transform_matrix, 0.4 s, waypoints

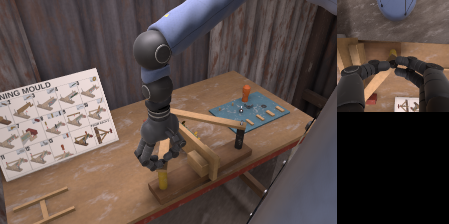R 575 -73 965, 1 0 -100, 11 99 0, 10, tips 0 -18 159, 15 15 160, -15 15 160. Base. Camera 58 247 1593, 67 -45 -59, -58 -82 -3
matrix: -0.994 0.108 0.006 0.575 0.108 0.994 -0.005 -0.073 -0.006 -0.004 -1.000 0.965; gripper: 0.010; thumb: 0.000 -0.018 0.159; index: 0.015 0.015 0.160; middle: -0.015 0.015 0.160
base: 0.000 0.000 0.000

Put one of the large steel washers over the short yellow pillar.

matrix: -0.994 0.108 0.006 0.576 0.108 0.994 -0.004 -0.074 -0.007 -0.004 -1.000 0.961; gripper: 0.000; thumb: 0.000 -0.016 0.157; index: 0.015 0.013 0.160; middle: -0.015 0.012 0.159
